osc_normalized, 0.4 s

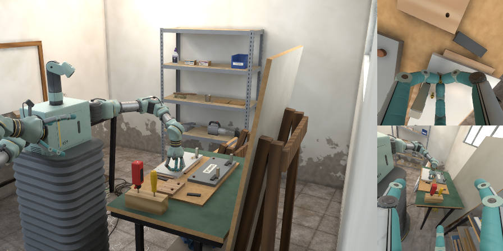R 374 -300 462, 19 94 -29, 95 -25 -17, 142, tips 0 -82 147, 71 41 147, -71 41 147. L 439 412 42, 0 0 -100, -59 -81 0, 7, tips 0 12 132, 9 -5 132, -10 -5 132. Base. Camera 1343 -1160 859, -44 85 -29, 88 47 1

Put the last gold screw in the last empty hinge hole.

[0.000, 0.000, 0.000, 0.000, 0.000, 0.000, -1.00, 0.000, 0.000, 0.000, 0.000, 0.000, 0.000, 0.000, 0.000, 0.000, -0.002, 0.001, -0.008, 0.000, 0.000, 0.000, 0.93, 0.000, 0.000, 0.000, 0.000, 0.000, 0.000, 0.000, 0.000, 0.000, 0.000, 0.000, 0.000]
